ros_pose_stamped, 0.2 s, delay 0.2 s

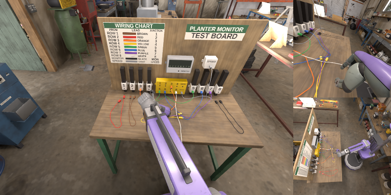R 595 -81 998, 32 -18 -93, -49 -87 0, 14, tips 15 25 122, 15 71 123, 6 36 87, -8 32 78, -18 32 70. Base. Camera 38 155 1692, 73 -14 -67, -19 -98 0
pose: {position: {x: 0.5954, y: -0.0809, z: 0.9976}, orientation: {x: 0.950, y: -0.249, z: 0.179, w: 0.049}}
gripper: {position: 0.0138}
thumb: {thumb_x: 0.0151, thumb_y: 0.0246, thumb_z: 0.1218}
index: {index_x: 0.0150, index_y: 0.0706, index_z: 0.1231}
middle: {middle_x: 0.0061, middle_y: 0.0363, middle_z: 0.0870}
ring: {ring_x: -0.0083, ring_y: 0.0319, ring_z: 0.0778}
little: {little_x: -0.0183, little_y: 0.0323, little_z: 0.0702}
base: {forward: 0.0000, left: 0.0000, turn_left: 0.000}

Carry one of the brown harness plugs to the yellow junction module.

pose: {position: {x: 0.5792, y: -0.0384, z: 0.9705}, orientation: {x: 0.952, y: -0.253, z: 0.168, w: 0.046}}
gripper: {position: 0.0141}
thumb: {thumb_x: 0.0149, thumb_y: 0.0247, thumb_z: 0.1213}
index: {index_x: 0.0153, index_y: 0.0715, index_z: 0.1230}
middle: {middle_x: 0.0059, middle_y: 0.0362, middle_z: 0.0861}
ring: {ring_x: -0.0083, ring_y: 0.0318, ring_z: 0.0775}
little: {little_x: -0.0182, little_y: 0.0324, little_z: 0.0707}
